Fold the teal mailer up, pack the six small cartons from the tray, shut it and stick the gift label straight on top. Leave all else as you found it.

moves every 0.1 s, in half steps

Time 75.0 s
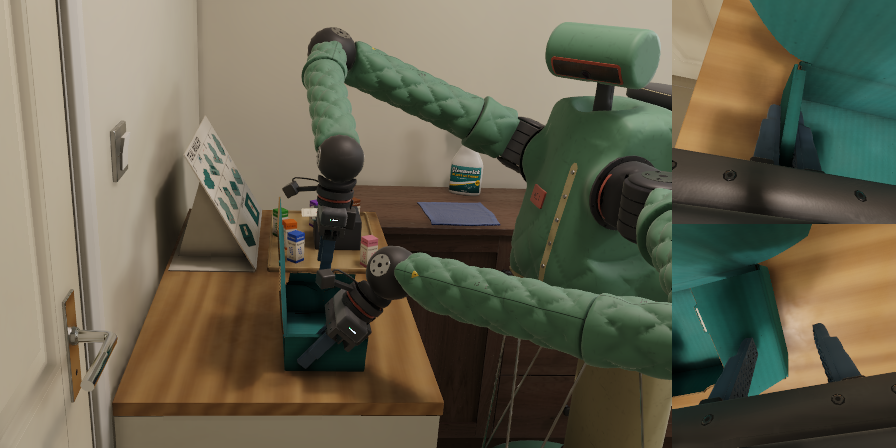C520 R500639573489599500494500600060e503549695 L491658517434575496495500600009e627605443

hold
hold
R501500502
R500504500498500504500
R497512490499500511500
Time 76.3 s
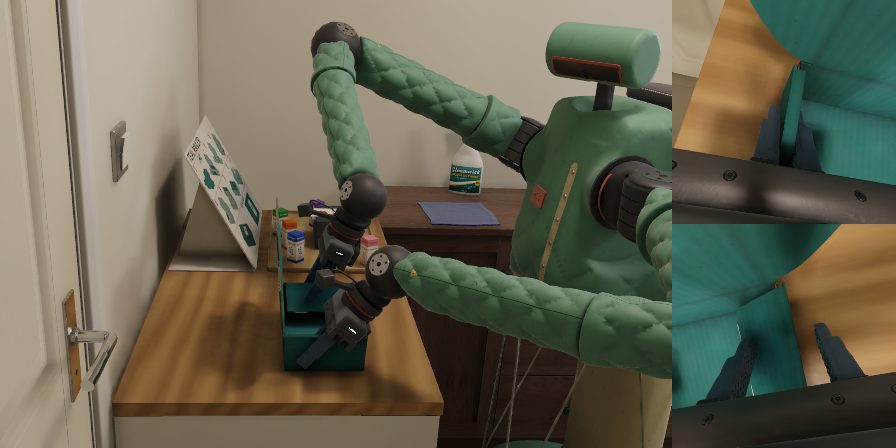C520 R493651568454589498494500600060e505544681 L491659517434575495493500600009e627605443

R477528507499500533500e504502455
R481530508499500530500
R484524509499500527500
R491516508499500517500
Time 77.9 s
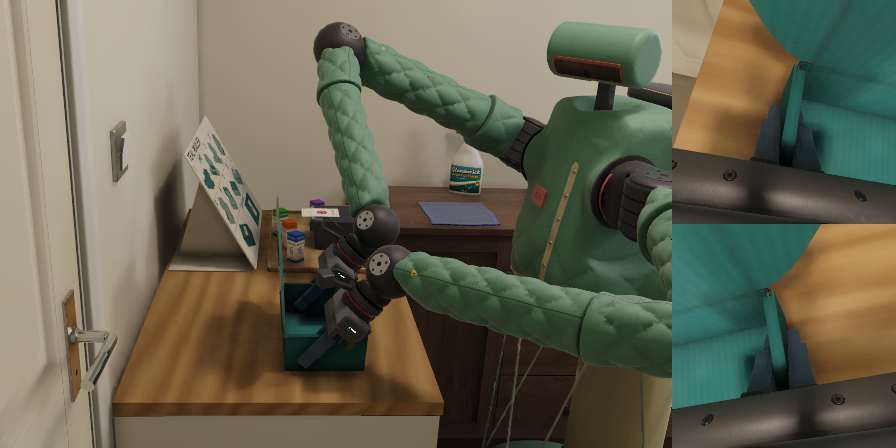C520 R488658569434575496494500600009e506544674 L491659517434575495494500600009e626605443

R498530501 L500522503
R498530501
R498526501
R498514501 L500512503
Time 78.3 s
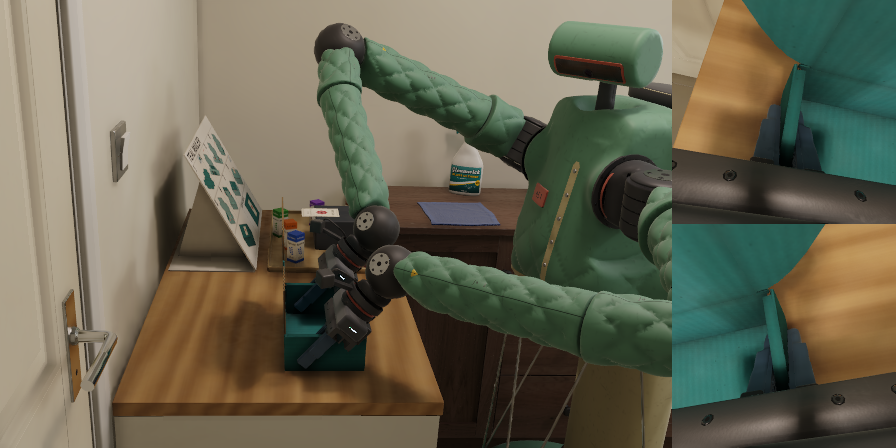C520 R488658569434575496494500600009e506545673 L491659517434575495494501600009e626605443

R498502501 L500500503
R498498501 L500498503
hold
R500498503
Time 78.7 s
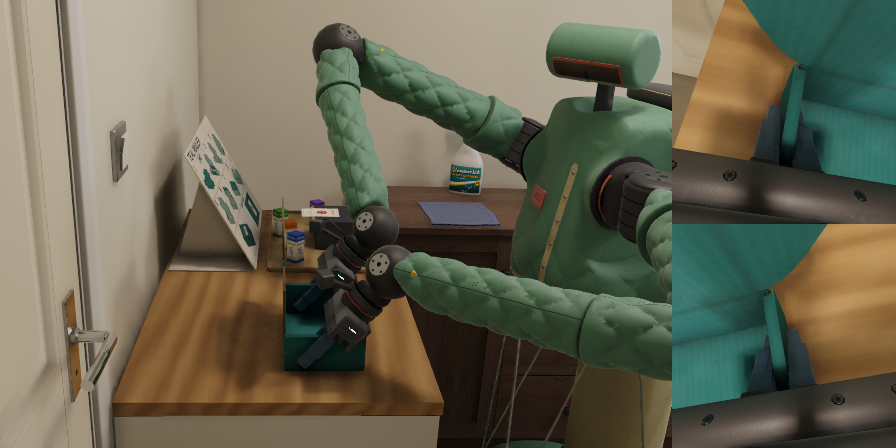C520 R488658569434575496493500600009e506545674 L491659517434575496493500600009e627605443

hold
L503494503500500500500
hold
L503496503
hold
L503496503500500500515
hold
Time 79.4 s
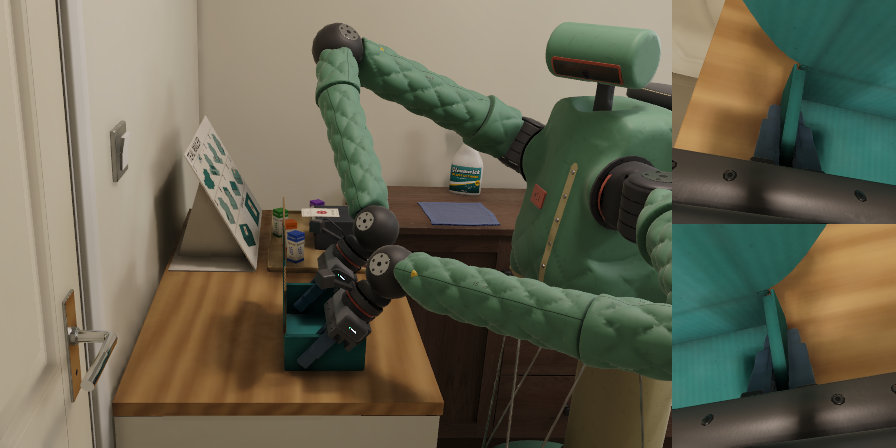C520 R487658569434575496493500600009e506544674 L491658517434575496493500600009e627605443

hold
hold
L503498503
L508482504
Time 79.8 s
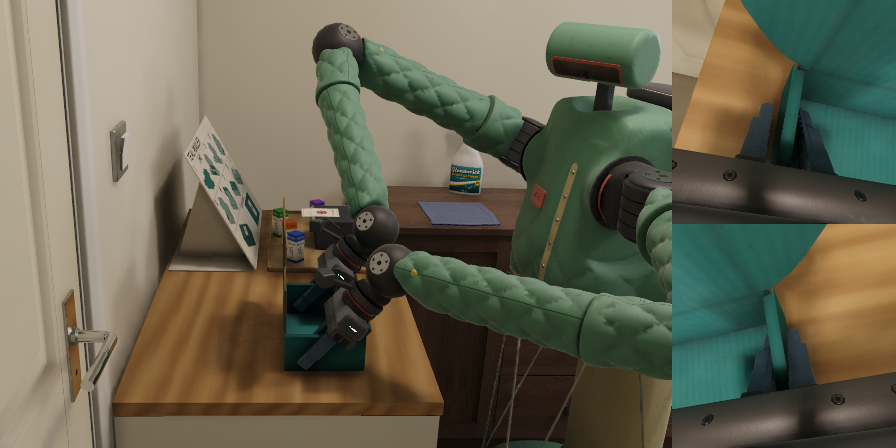C520 R487658569434575496493500600009e506544674 L492658517435575496493500600024e627605443

L515462503500502497500
L528444502500500484500
L542438504502500472500
L541444502508502469500
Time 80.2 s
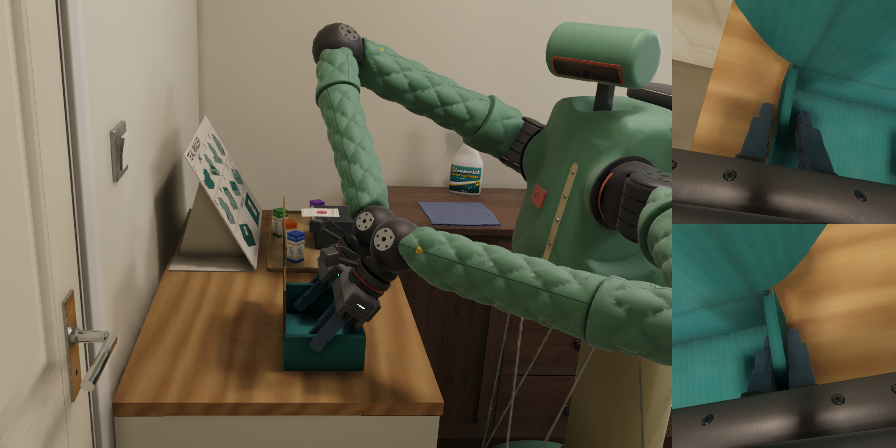C520 R487658569434575496494500600009e506544674 L497648518443582497494500600024e628600442

L529458494516504473500
L515472490523506478500
L507482489527508485500
L500490487529508488500
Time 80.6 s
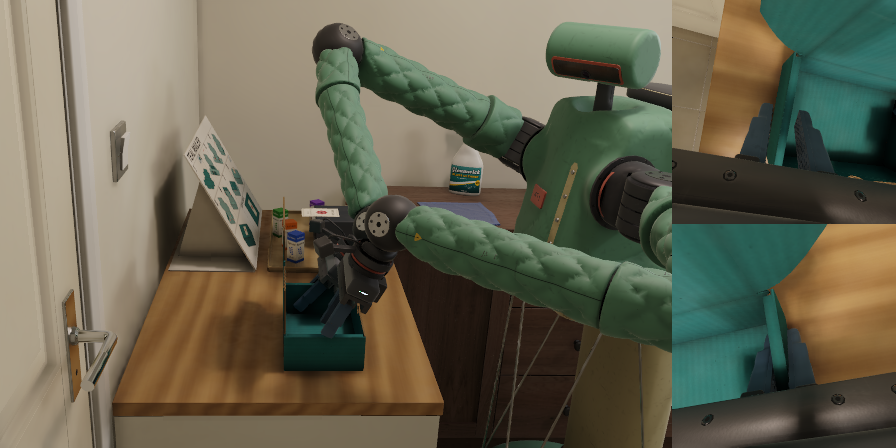C520 R487658569434575496494500600009e506544674 L501642516457589512497485599024e632598442

L496490485532508488500e509508498
L493490485533508490500e504508499
L493488485533508490500
L494490484533508490500
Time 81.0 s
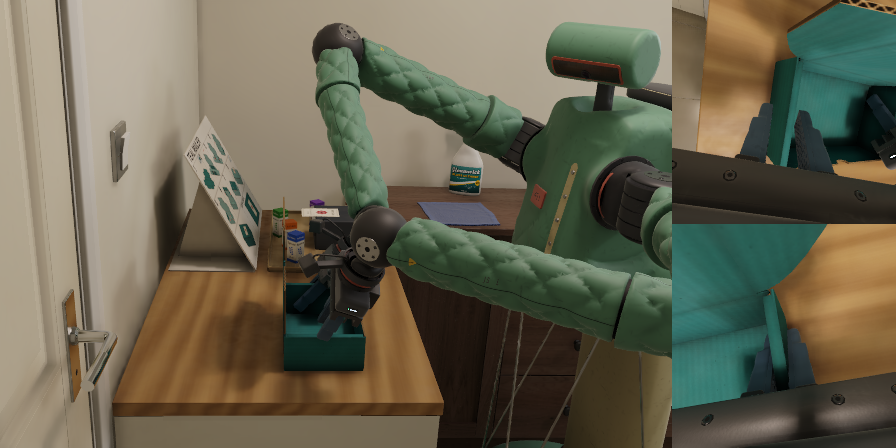C520 R487658569434575496494500600009e506544674 L500640512466586537501461592024e634600441

L494490484533508490500
L494488484533508490500
L496488485533508490500
L496488485533508490500
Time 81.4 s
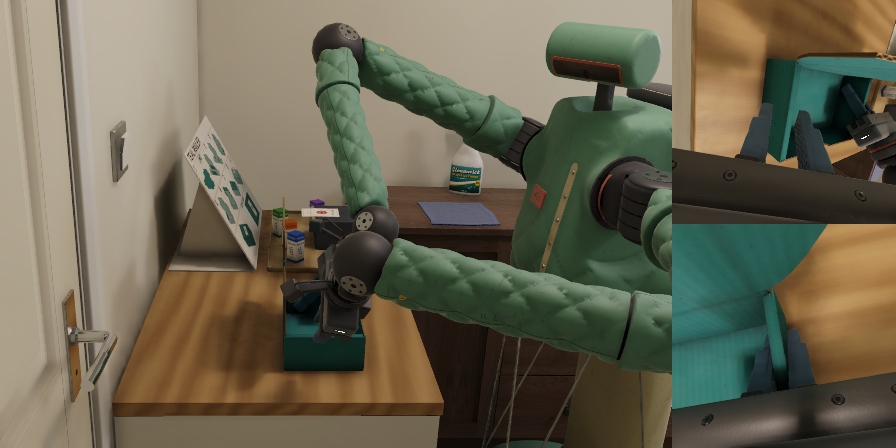C520 R487658569434575496494500600009e506544674 L498638508475576560502439579024e634603441

L494488484533508490500
L494486481533508490500
L494486481533508490500e474518506
L491486484532508491500
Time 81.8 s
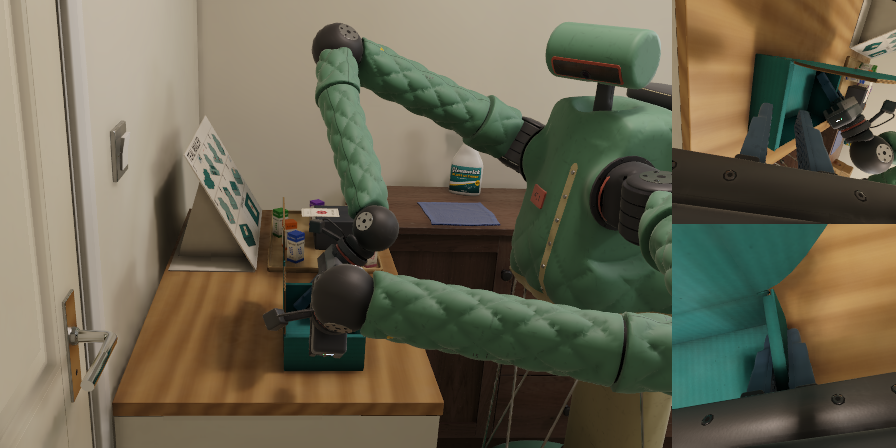C520 R487658569434575496494500600009e506544674 L497637503485560578501421561024e631607442

L488486486528508492500
L485488489525506492500
L478490487525506492500
L454492492520506493500
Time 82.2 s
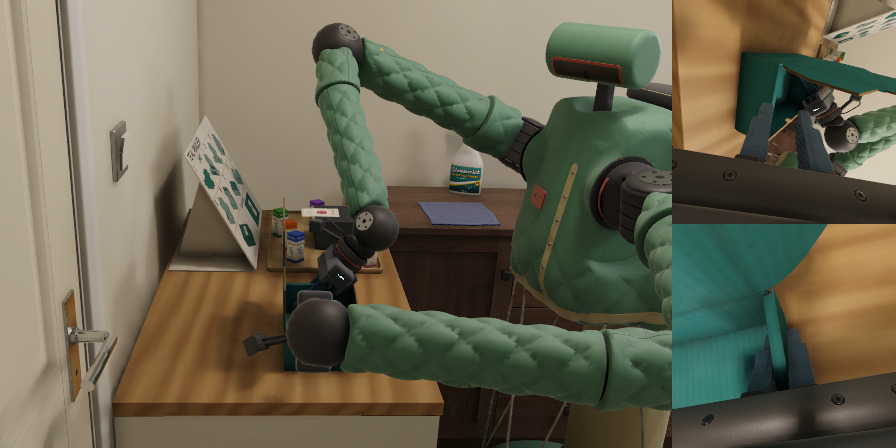C520 R487658569434575496494500600009e506544674 L493634500492543590499410544024e624611443

L428496501515504496500e403540535
L436498523e415538533
L464500541e446524522
L488494544e469512513
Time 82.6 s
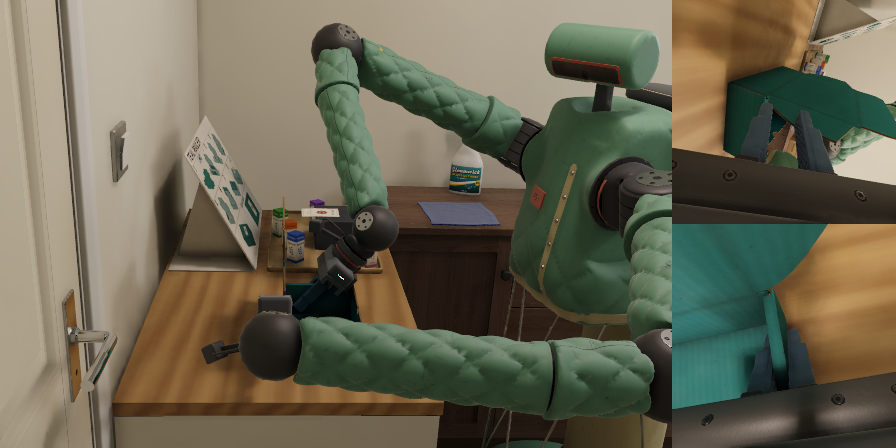C520 R487658569434575496494500600009e506544674 L481635503495537593497407537024e611616448

L495494541e475508511
L498498523e481506508
L501498510
L501496504
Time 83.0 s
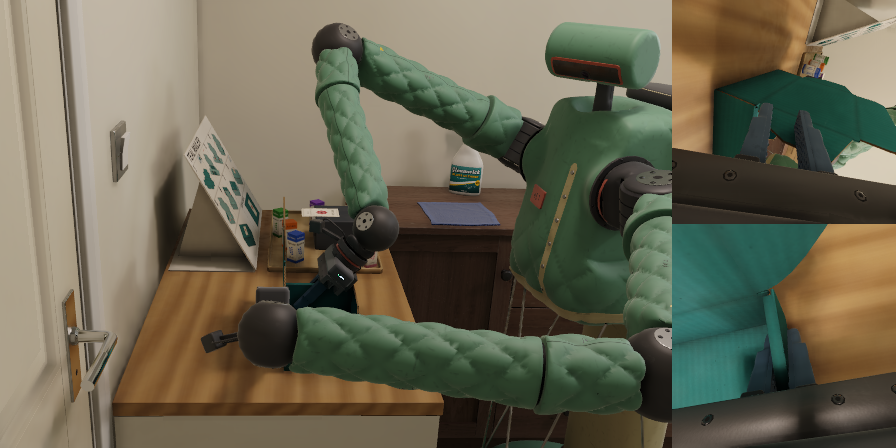C520 R487658569434575496494500600009e506544674 L480634508495538592498407538024e610616449

hold
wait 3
L504496502
hold
hold
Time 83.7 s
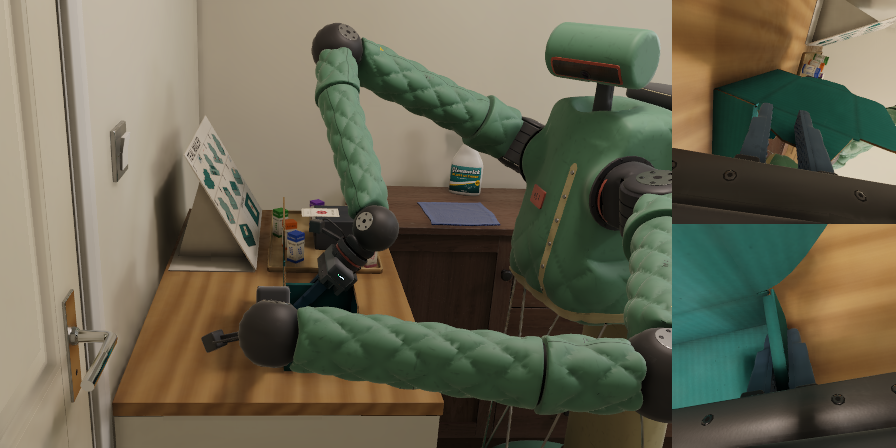C520 R487658569434575496494500600009e506544674 L480634508494538592498407538024e610616449

hold
L521496500500498500476
L543496501500494500500
L551496507500490500500
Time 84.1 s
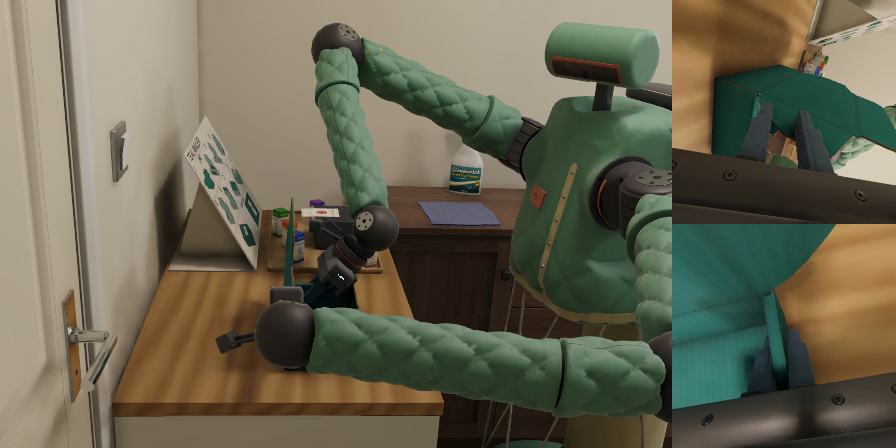C520 R487658569434575496493500600009e506544674 L486634508491538592496407538024e615616447

L550496518500490500500
L541496530500488500500
L529496541500486500500e532500491
L514496551500486500500e515496496
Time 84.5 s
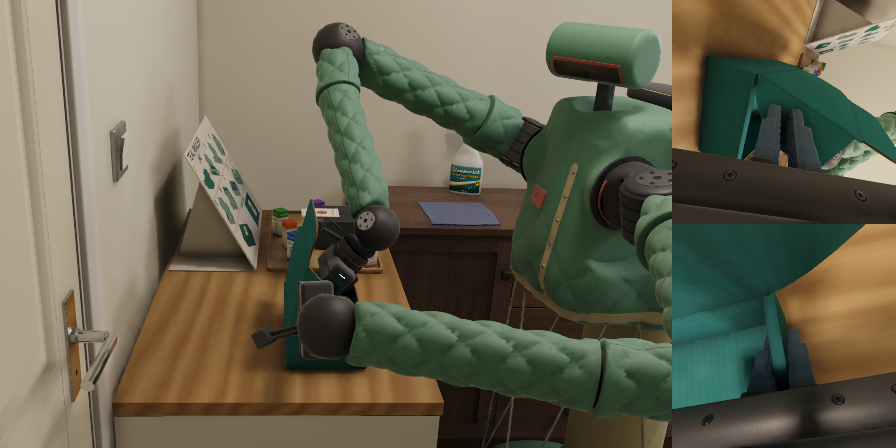C520 R488658569434575495493500600009e506544675 L493634514482538591493407537000e627616443

L500498555500486500500
L484500555500484500500
L473498549500482500500
L467500541500486500500
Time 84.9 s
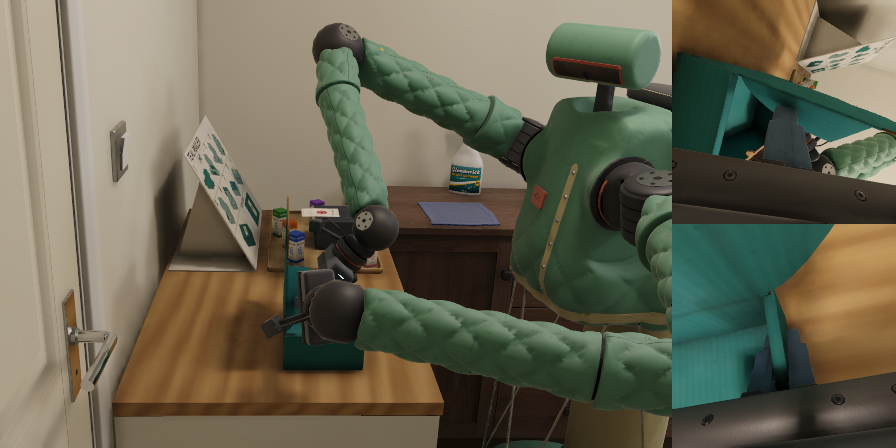C520 R487658570434575496494500600009e506545675 L489634524471537588488407535000e628615443

L463500534500490500500
L473498518500494500500
L485498507
L491496502
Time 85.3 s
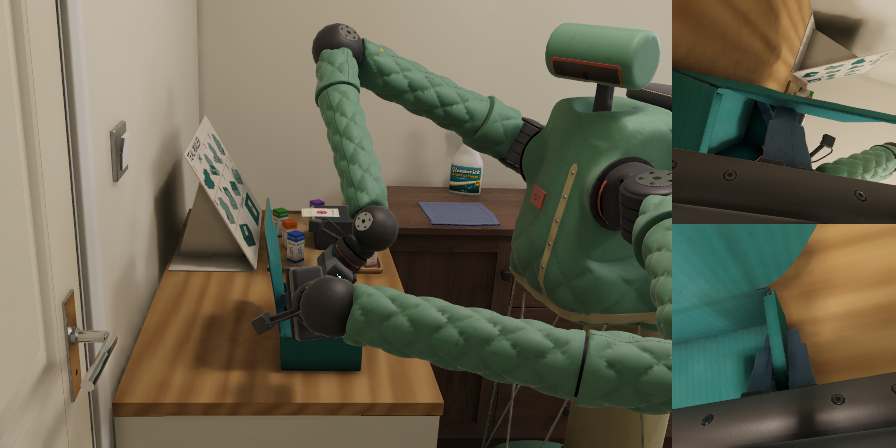C520 R487658570434575497495500600009e506545674 L484634526468537587487407535000e624616444

L494496502
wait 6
R503498500500498503500
hold
L500498503
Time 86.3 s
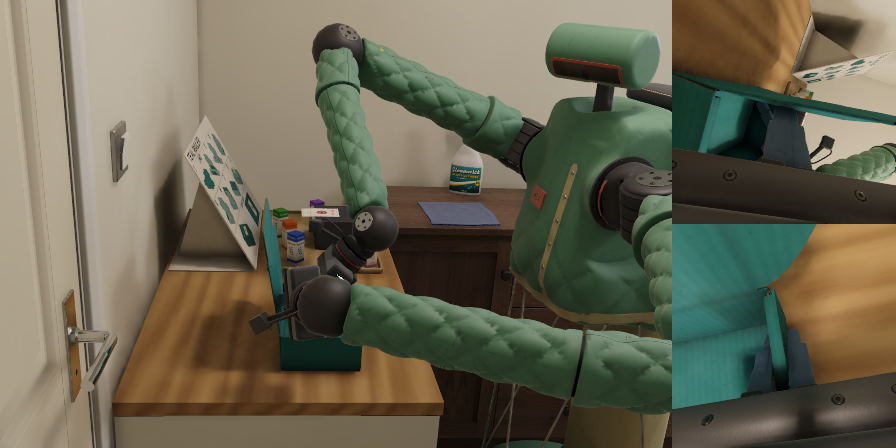C520 R487658569434575497495500600009e506545674 L484634526468537587487407535000e623616444

hold
hold
hold
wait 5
L506496500
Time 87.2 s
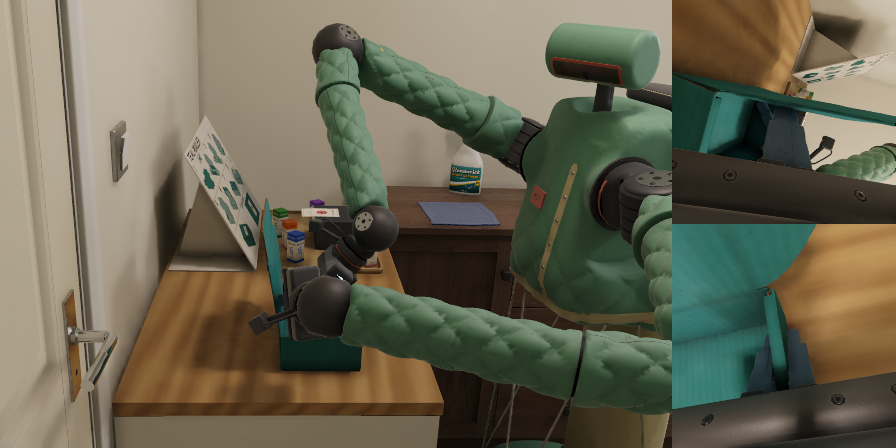C520 R487658569434575497495500600009e506545674 L484634526468537587487407535000e623616444

L529496488500508500500e509500498
L553496473500514500500e523496493
L549496453500518500500
L531498437500518500500
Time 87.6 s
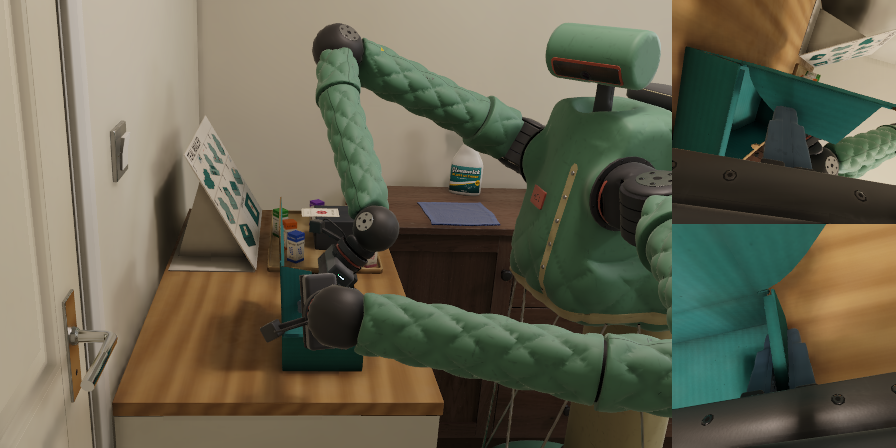C520 R488658569434575497495500600009e506545674 L492634520476537590490407536000e629615443

R500498503 L507498431500514500500
L494496431500510500500
L510494444500508500500
L532490457e517494496
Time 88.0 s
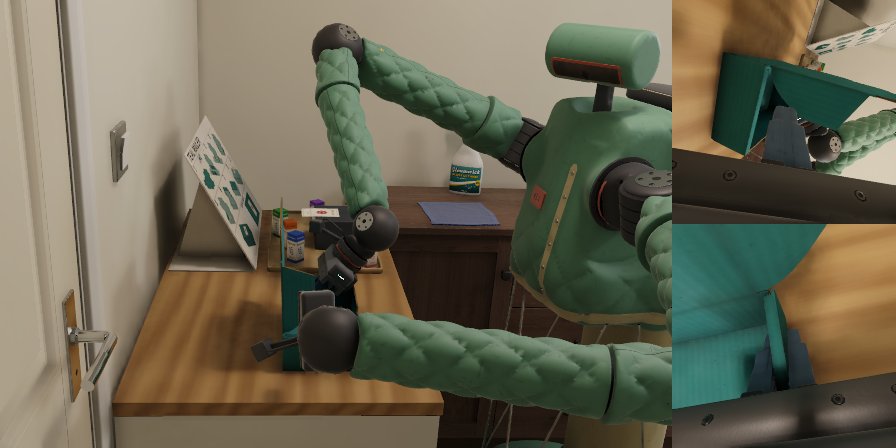C520 R488658569434575496494500600009e506544674 L494634504483537592493407536000e629616443

L540488466
L532490476
L516496491
hold
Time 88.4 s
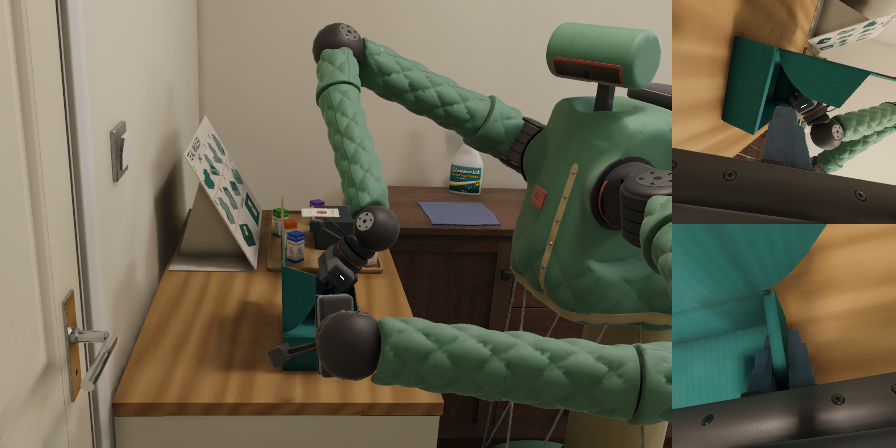C520 R488658569434575496494500600009e506544674 L499633500483537591493407536000e635614441

hold
hold
R501496502500500500500
hold
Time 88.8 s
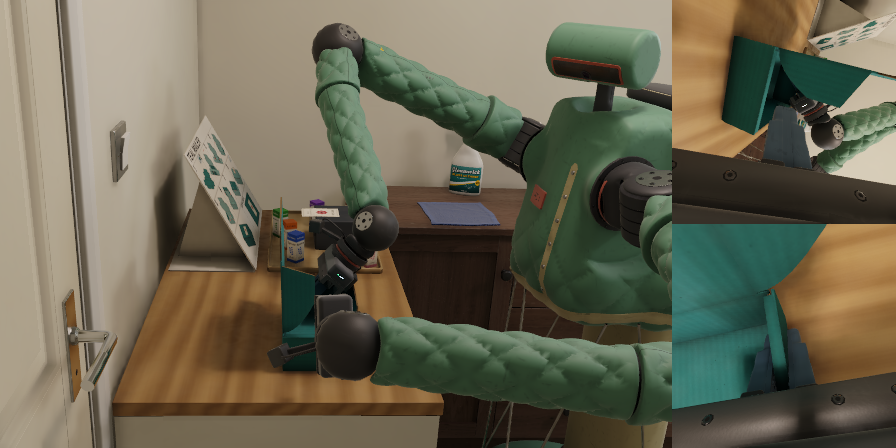C520 R488658569434575496494500600009e506545674 L499633500483537591493407536000e635614441

hold
hold
R503496503500500500533
hold
hold
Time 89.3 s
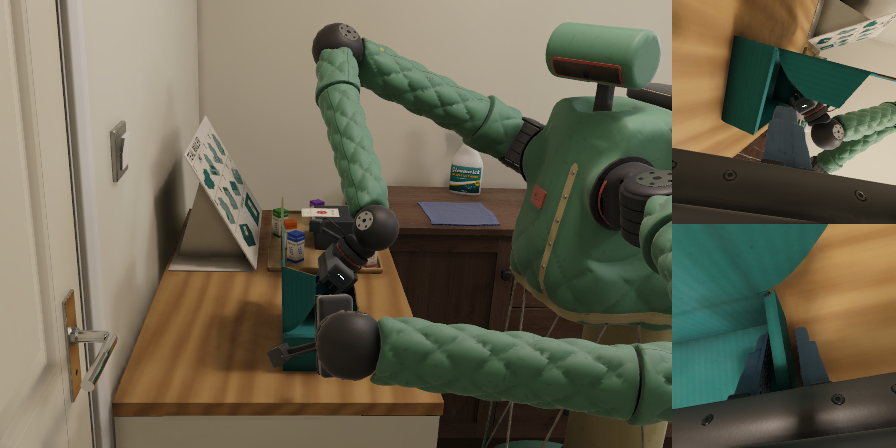C520 R488658569434575496494500600035e506544674 L499633500483537591493407536000e635614441

hold
hold
R507480502
R518460503500500497500
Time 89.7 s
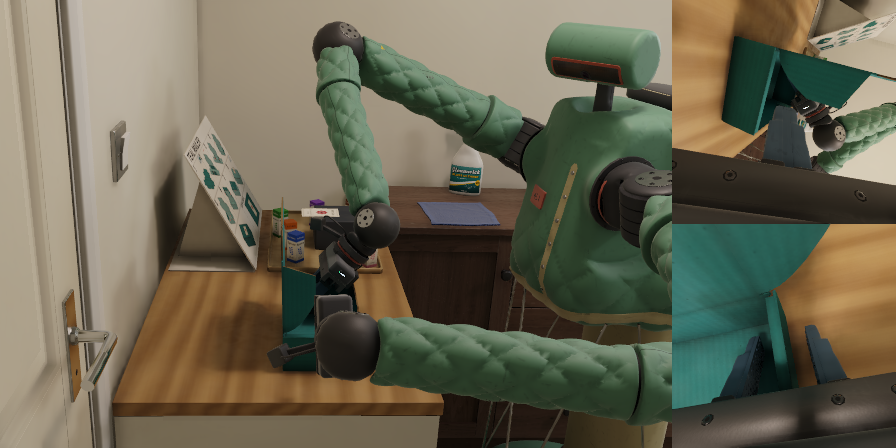C520 R489656569434575496494500600042e507544675 L499633500483537591493407536000e635614441

R535444504500500484500
R546436505501500473500
R549432506502500465500
R545434507502500462500
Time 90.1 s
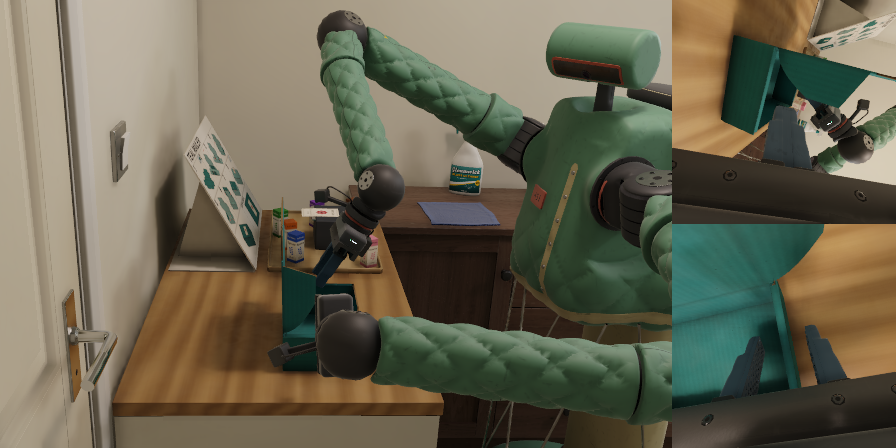C520 R498642570451587497494500600042e509538683 L499633500483537591493407536000e635614441

R529446525501496467500 L501498502
R507462552502492475500e496508566
R489476580503490479500
R478486595504490483500
